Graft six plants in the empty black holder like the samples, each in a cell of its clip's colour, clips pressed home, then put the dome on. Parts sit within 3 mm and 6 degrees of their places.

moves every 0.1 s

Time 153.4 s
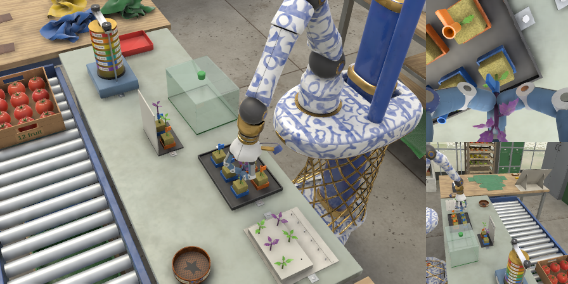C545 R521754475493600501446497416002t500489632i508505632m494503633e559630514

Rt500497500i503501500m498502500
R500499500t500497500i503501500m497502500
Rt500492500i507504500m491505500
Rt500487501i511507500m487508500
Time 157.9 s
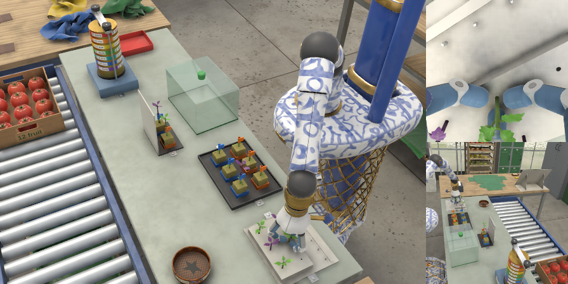C545 R553771426500600500445500416013t500484633i513507633m489507633e565652482

Rt500505500i496497500m505497500
Rt500505500i496497500m505497500
Rt500505500i496497500m505497500
R500500500t500505500i495498500
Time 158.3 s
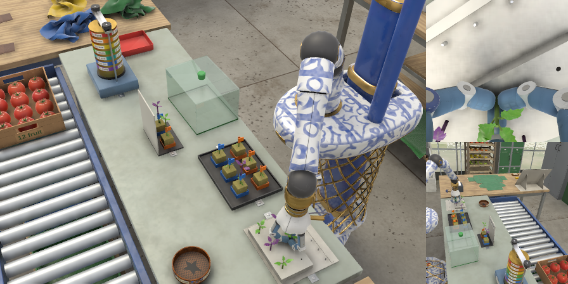C545 R553771426500600500445500416002t500490633i509505633m494504634e565652482

Rt500505500i500500499m500500499
Rt500502498i497498497m504498496
hold
hold
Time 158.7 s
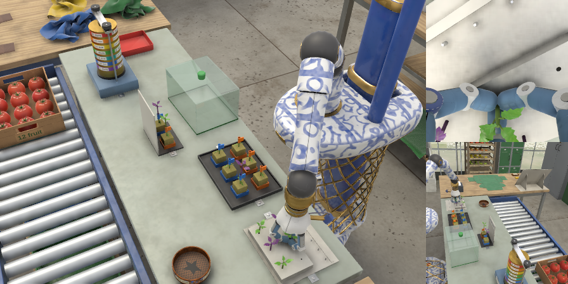C545 R553771426500600500445500416000t500491633i508505633m494503633e565652482

Rm504498498
hold
hold
R500492500
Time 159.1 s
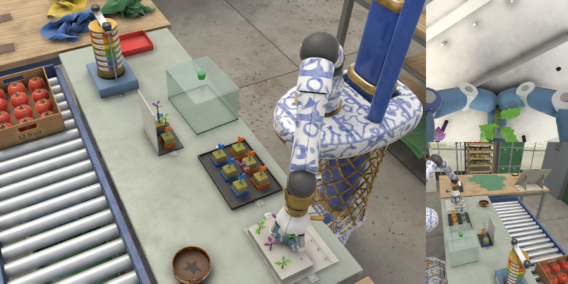C545 R553771426500600500445500416000t500491633i508504633m495503633e565652482

R500484500
R500478502500501500500
R498474505
R494469516500502500500
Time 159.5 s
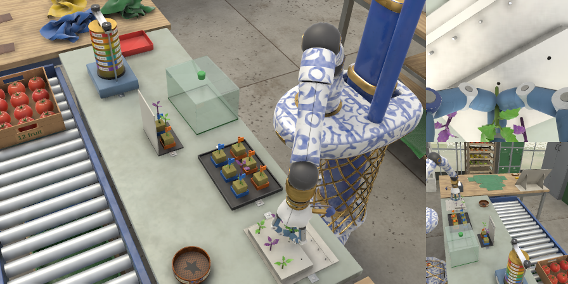C545 R552763427500600500445500417000t500491633i508504633m495503633e566647486

R490465527
R486467537500502500500
R484472543501502499500
R483478547501502499500
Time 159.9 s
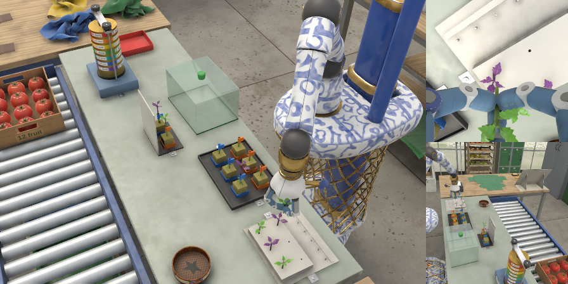C545 R547749441500600499442499418000t500491633i508504633m495503633e566635500

R482482549501502500500
R481485550501502500500
R481488551501502500500
R481491551501502500500
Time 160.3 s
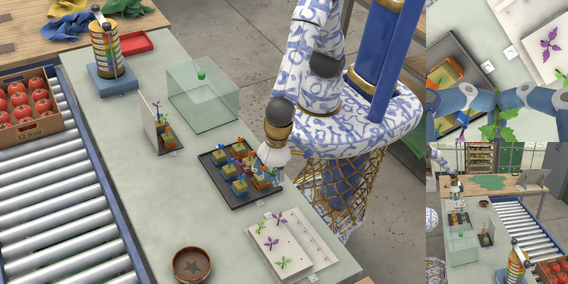C545 R540743462500600499440499420000t500491633i508504633m495503633e568626516

R481493551501502500500
R481495552501502500500
R481497553501502500500
R481499552501502500500
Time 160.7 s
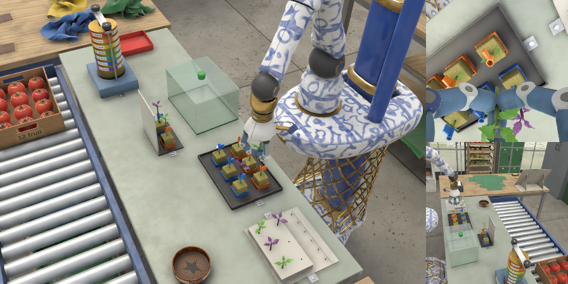C545 R532741484500600499438499422000t500491633i508504633m495503633e571621528

R480500552501502500500
R480502552501502500500
R481505551501502500500
R484509543501502500500
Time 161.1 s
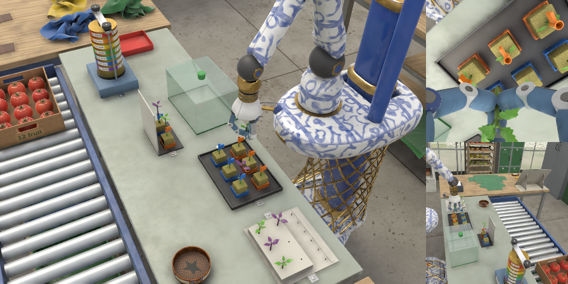C545 R525742506500600499435499424000t500491633i508504633m495503633e572620535

R488512533501502500500
R493509519
hold
R500500501
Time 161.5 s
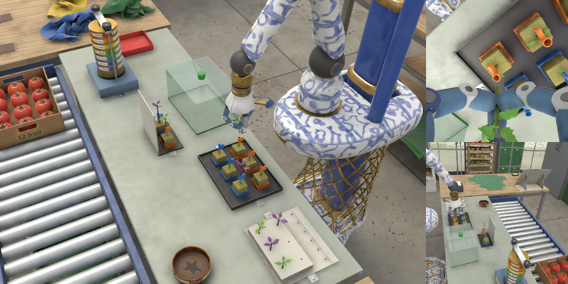C545 R521745515500600499434500425000t500491633i508504633m495503633e569620536

hold
R500501500
R499507500501500499500
R499513500501500498500
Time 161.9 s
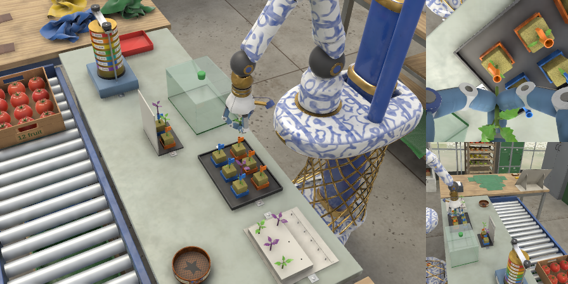C545 R521746515501600500434501425000t500491633i508504633m495503633e567621536

R499513500
R500510500
R500508500
R500508500
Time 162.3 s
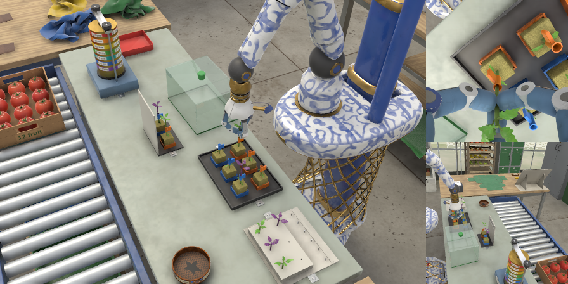C545 R521751515502600501434502425000t500491633i508504633m495503633e563623533

R499508500i496499498m503498498
R499507500
R499504500
R500501500
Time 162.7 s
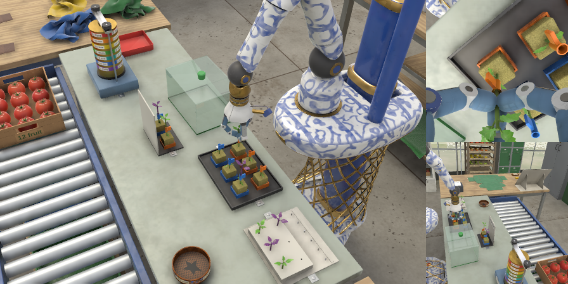C545 R521754515502600501434502425000t500491632i508504632m495503633e560624532

hold
hold
Ri498499499m502499499
R500499500t500501500i499500500m501500500
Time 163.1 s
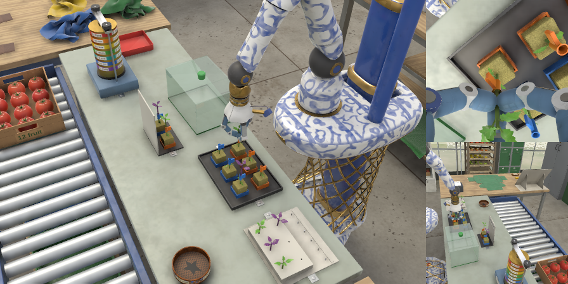C545 R521754515502600501434502425000t500491632i508504633m495503633e560624532

R500498500t500499500i501500500m499500500
Rt500498500i501501500m499501500
Rt500498499i502501499m498501499
Rt500497499m498501499
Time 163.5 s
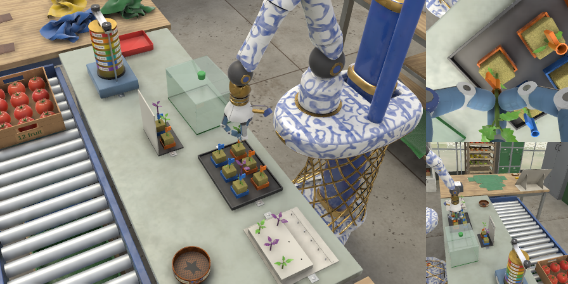C545 R521753515502600500434502425004t500489632i509505632m493504633e561624532

Rt500495500i505503500m494503500
Rt500490500i509505500m489507500
Rt500486501i513508500m485509500
Rt500483502i515509501m484509500
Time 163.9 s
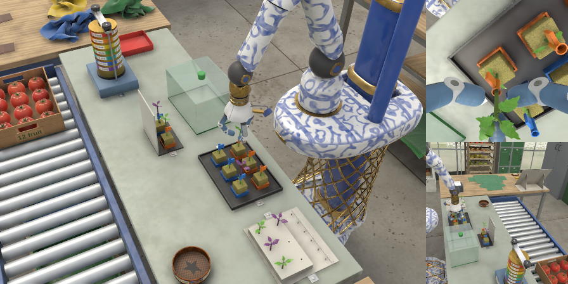C545 R521753515502600501434502425029t500476633i519511632m481511633e561624532

Rt500489501i510506501
Ri506503500
Rt500499499
hold
hold
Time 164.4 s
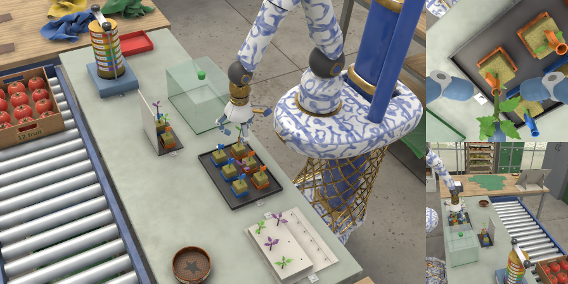C545 R521753515502600501434502425047t500468633i528516633m473516633e561624532

R499497500
R498492500
R499476499500499500500
R500460497500497500500
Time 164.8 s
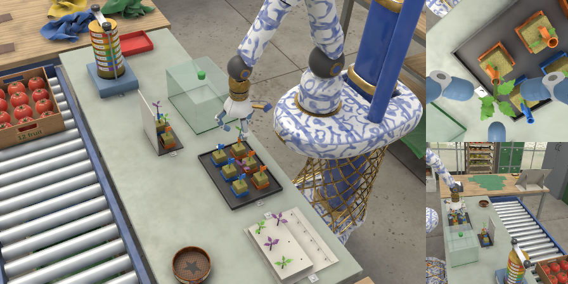C545 R520746515502600500435501424047t500468633i528516633m473516633e564622534

R502452487500493500500
R504455474500490500500
R506468459500489500500
R508481449500489500500
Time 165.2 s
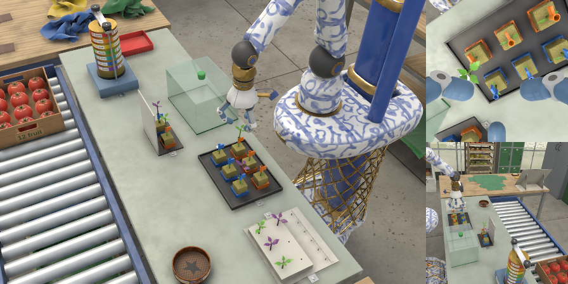C545 R522730502501600501446501416047t500468633i528516633m473516633e576619538

R509492444500489499500
R509498442499489499500
R510500442499489500500
R510501442499488500500
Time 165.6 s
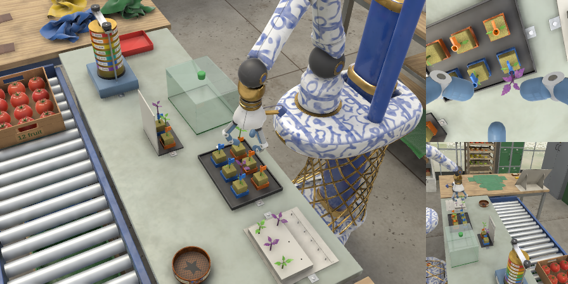C545 R526729478501600502461502408047t500468633i528516633m473516633e570621529

R510501442499488500500
R509502443499489500500
R509505443499489500500
R509512445498489501500
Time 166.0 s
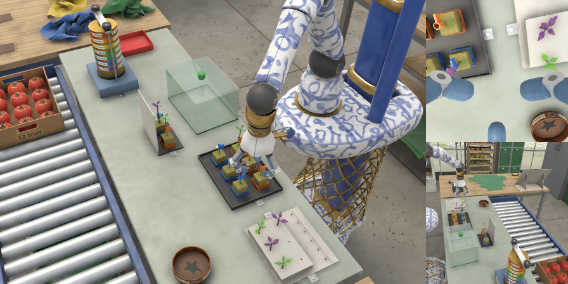C545 R529730454501600502476502403047t500468633i528516633m473516633e563627516

R508523449498489501500
R507533456499489500500
R505543465499488500500
R504549473499488501500
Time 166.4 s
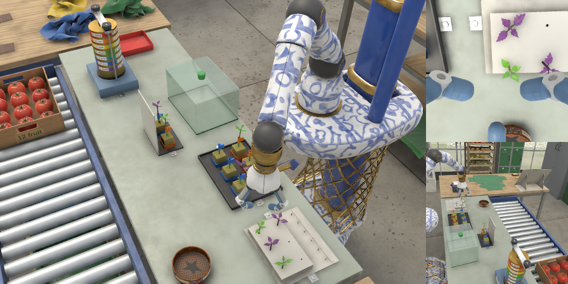C545 R532745436501600501493501400047t500468633i528516633m473516633e557638501

R503546483498489501500
R501540492498490500500
R500524498499493500500
R500509500
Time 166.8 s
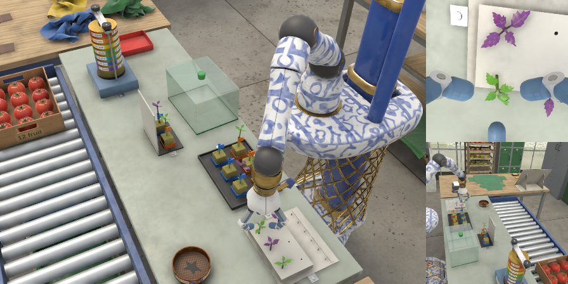C545 R532759433500600500505500400047t500468633i528516633m473516633e553647493

hold
hold
R499509500
R499519500
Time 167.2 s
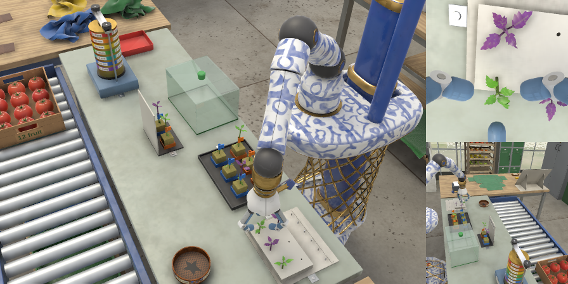C545 R532761433500600500505500400047t500468633i528516633m473516633e552648493

R499523500
R500522500t500502500i497499500m502499500
R500518500t500508500i493496500m507496500
R500514500t500511500i490494500m510494500
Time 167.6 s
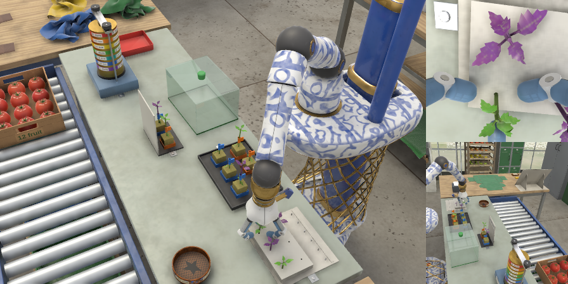C545 R532770433500600500505500400038t500473633i524514633m476514633e551653489

Rt500506500i490494500m510494500
R500502501t500504500i495497500m505497500
Rt500503500i497498500m503498500
Ri495498500m505497500
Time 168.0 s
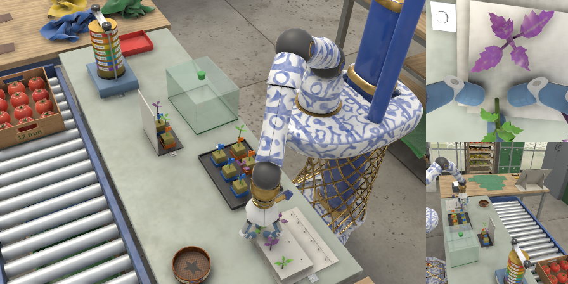C545 R532771433500600500505500400023t500479633i516509633m483509633e550654489

Rt500503500i495498500
Rt500504500i495497500m505497500
Rt500505500i495497500m505497500
Rt500505500i495497500m505497500
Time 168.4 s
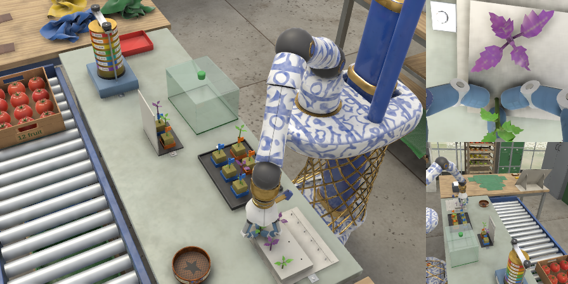C545 R532771433500600500505500400010t500484633i510506633m490506634e550654489

Rt500505500i495497500m505497499
Rt500505500i495497500m506497499
Rt500505499i495497499
Rt500505499i500500499m501500499
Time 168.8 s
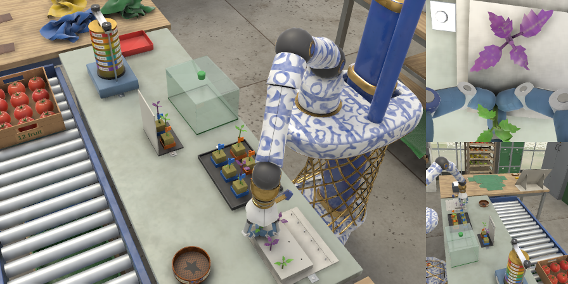C545 R532771433500600500505500400001t500490633i507504634m493503634e550654489

Rt500501499i498499498m502499498
Rt500501498i495497496m505498496
Rt500501499i495497497m505497497
hold
hold
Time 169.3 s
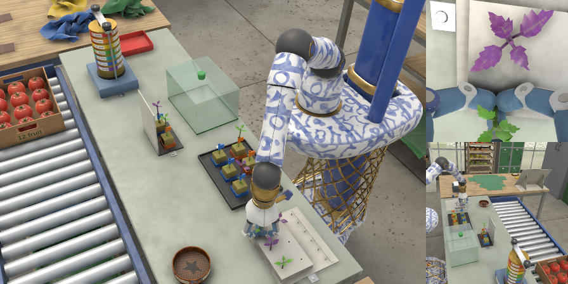C545 R532771433500600500505500400001t500490633i507504633m493503633e550654489

R500492500m504499498
R500484500500499500500
R500479501500495500500
R500476503500491500500
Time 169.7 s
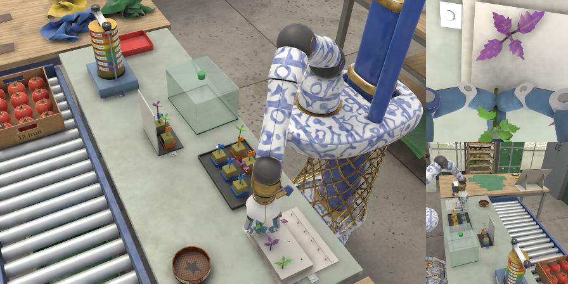C545 R532766433500600500508500400001t500490633i507504633m494503633e551651491

R499469508500486500500
R499463515500483500500
R499462525500482500500
R499465532500481500500
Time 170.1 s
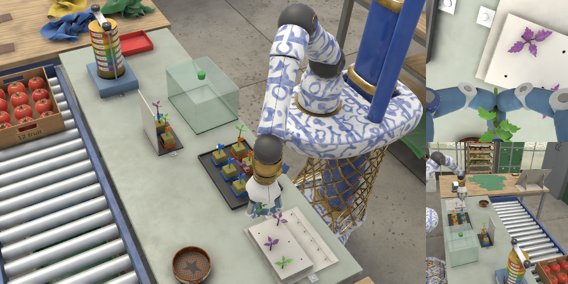C545 R532752439499600499531500405001t500490633i507504633m493503633e552641501

R498470538501481500500
R498475541501481499500
R498480544501482499500
R498485546501482500500
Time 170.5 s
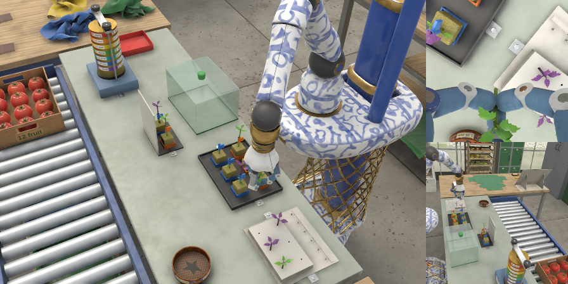C545 R531741456500600499556500417001t500490633i507504633m493503633e556630517

R498489547501481500500
R498493548501481499500
R498497549500481499500
R498501549500481500500
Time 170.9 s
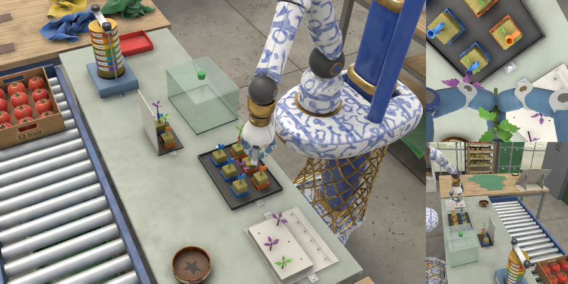C545 R531738477500600499576500435001t500490633i507504633m493503633e563623530

R498506548501481500500
R498510545501482500500
R498515536501482500500
R499517525501483500500
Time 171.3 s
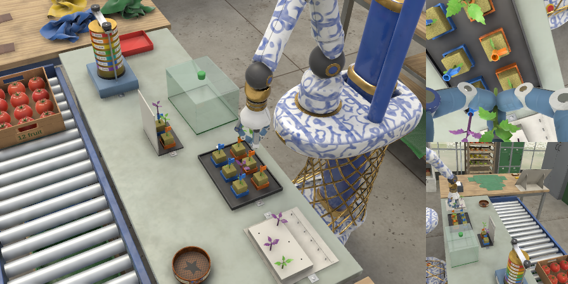C545 R530742495500600499591500458001t500490633i507504633m493503633e568621537

R500512512501489500500
R500504504
R500500500500499500500
R500499500
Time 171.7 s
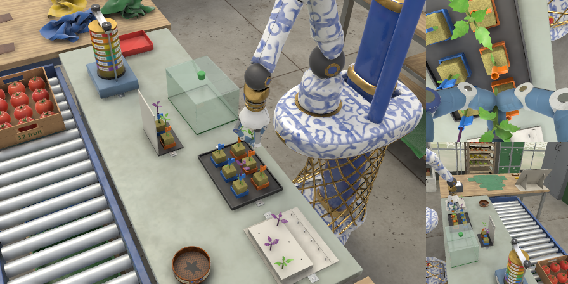C545 R530745498500600500595500468001t500490633i507504633m493503633e566621537

hold
R500501500500500501500
R499507502499497502500i496499498m505500497
R499512503499495503500
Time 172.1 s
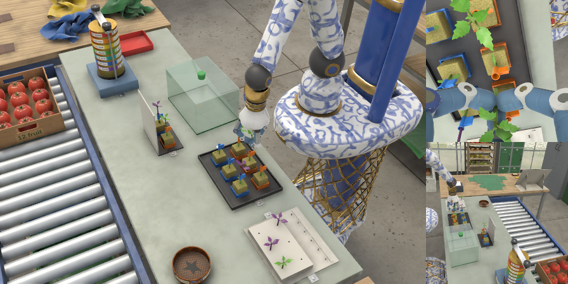C545 R530746499499600499595501469001t500490633i507504633m494503633e566621537

R499512503
R500510501i496497497
R500509500
R500508500
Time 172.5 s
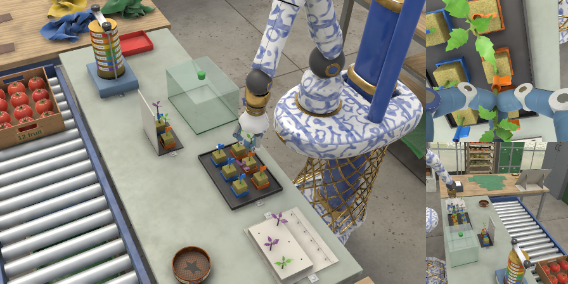C545 R530751499497600499596502472000t500490633i506504633m495505633e562623536

R501508500
R502507500t500502498i496498497m503497498
R501504500
hold
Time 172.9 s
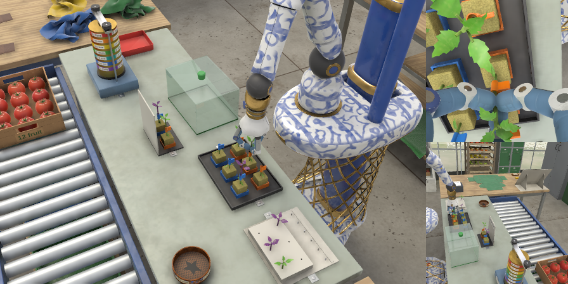C545 R530754499497600499596502472000t500490632i506503633m495504633e560624535

hold
Rt500501499i497499498m502498499
R500499500t500501500i499500500m501499500
R500498500t500499500i501500500m499500500
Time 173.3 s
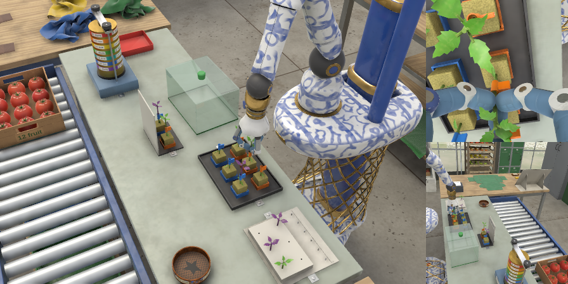C545 R530753499497600499596503472000t500489633i506504634m495504633e560624535

Rt500499500i501501500m499501500
Rt500498499i502501499m498501499
Rt500497500i502501500m498502500
Rt500494500i506504500m494504500
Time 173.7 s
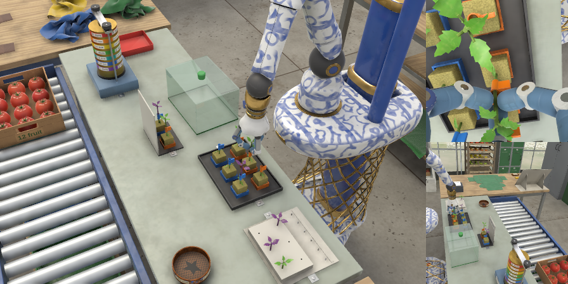C545 R530753499497600499596503472006t500487632i509505633m493506633e560623535

Rt500490500i510506500m489506500
Rt500486501i514508499m485507500
Rt500484502i515509499m484508500
Rt500490501i511506500
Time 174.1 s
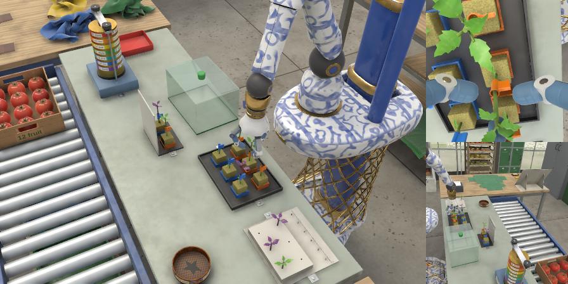C545 R530753499497600499596503472040t500470634i523514632m477514633e560623535

Rt500496499
hold
Rt500500499
hold
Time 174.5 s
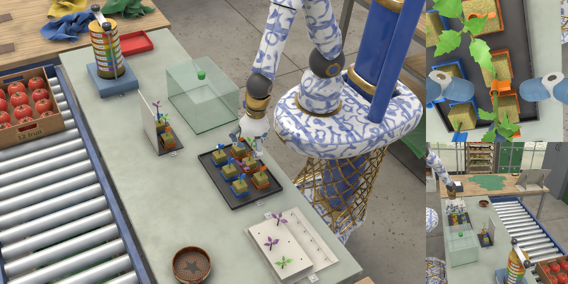C545 R530753499497600499596503472047t500468632i527516633m473516633e560623535

hold
R501497500
R503492499
R502476497500501500500
R501462493500503500500
